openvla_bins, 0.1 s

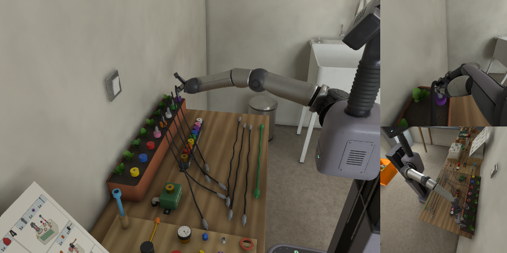R -59 -183 1454, -67 33 67, 46 -52 72, 0, tips 14 32 106, 20 43 106, 6 46 104, -8 35 50. Base. Camera 808, -5 -83 -56

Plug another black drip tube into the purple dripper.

128 127 127 128 128 128 0 128 129 127 128 127 128 128 128 128 128 128 127 128 128 128
